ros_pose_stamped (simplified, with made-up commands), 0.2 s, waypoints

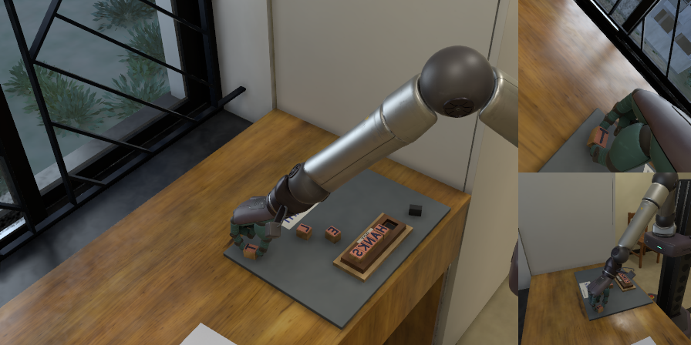R 609 280 34, 5 2 -100, 97 22 5, 12, tips 15 28 124, 16 65 126, 6 43 74, -10 40 66, -21 39 59. Camera -25 982 1040, 49 -58 -65, -79 -61 -6
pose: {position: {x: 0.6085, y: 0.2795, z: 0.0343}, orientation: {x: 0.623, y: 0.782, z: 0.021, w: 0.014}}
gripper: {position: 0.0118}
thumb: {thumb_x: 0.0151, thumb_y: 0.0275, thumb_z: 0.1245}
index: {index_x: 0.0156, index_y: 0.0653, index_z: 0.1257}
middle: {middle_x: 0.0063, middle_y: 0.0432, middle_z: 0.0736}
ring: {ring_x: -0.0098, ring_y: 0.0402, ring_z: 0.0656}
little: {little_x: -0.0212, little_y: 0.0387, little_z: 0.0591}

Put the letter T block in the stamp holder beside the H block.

pose: {position: {x: 0.6086, y: 0.2798, z: 0.0524}, orientation: {x: 0.623, y: 0.782, z: 0.021, w: 0.014}}
gripper: {position: 0.0000}
thumb: {thumb_x: 0.0153, thumb_y: 0.0343, thumb_z: 0.1227}
index: {index_x: 0.0162, index_y: 0.0580, index_z: 0.1239}
middle: {middle_x: 0.0063, middle_y: 0.0432, middle_z: 0.0711}
ring: {ring_x: -0.0098, ring_y: 0.0402, ring_z: 0.0631}
little: {little_x: -0.0206, little_y: 0.0387, little_z: 0.0566}
